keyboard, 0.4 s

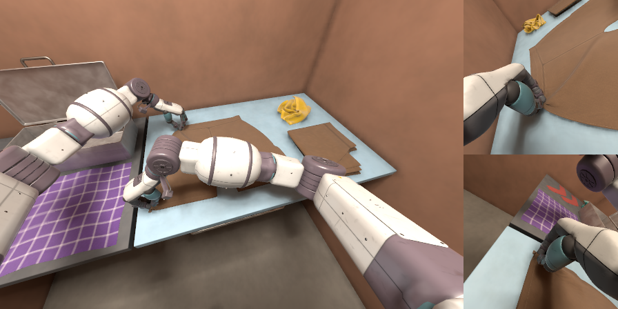R -286 535 235, -1 100 1, -98 -1 -18, 0, tips 19 54 150, 25 71 153, 6 68 152. L -286 534 664, 0 100 1, -90 0 -43, 0, tips 18 -58 149, 29 -65 153, 5 -70 154. Base. Head 3 49. Camera 1407, 0 75 66, 100 0 0

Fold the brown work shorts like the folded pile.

R> d6 r38 w1 index 0 -1 0 middle 0 -1 0 L> d4 r22 w1
